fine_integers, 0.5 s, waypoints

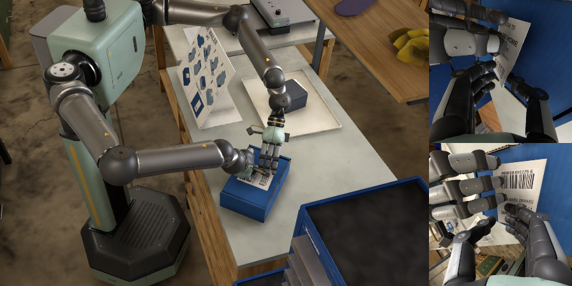R 598 -58 125, 5 66 -75, -6 -75 -66, 15, tips 0 -17 145, 23 16 147, 0 16 147, -23 16 147. L 660 -40 112, 7 -70 -71, -8 71 -70, 17, tips 0 19 145, 23 -17 147, 0 -17 147, -23 -16 147. Base. Camera 828 -1004 1225, -25 65 -72, 94 35 -1
59753,-5842,12549,-24172,1012,-353,1505,0,-1722,14493,2303,1574,14663,0,1553,14658,-2303,1585,14683,65963,-4038,11222,-1633,28725,-11792,1733,0,1852,14476,2303,-1658,14651,0,-1651,14658,-2303,-1649,14660,0,0,0

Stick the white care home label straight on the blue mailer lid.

59878,-4500,10980,-24194,1285,-474,1570,0,-1757,14493,2303,1542,14652,0,1563,14620,-2303,1553,14672,65758,-4149,11247,-1632,28726,-11784,1742,0,1840,14481,2303,-1669,14646,0,-1700,14655,-2303,-1681,14671,4,3,-2
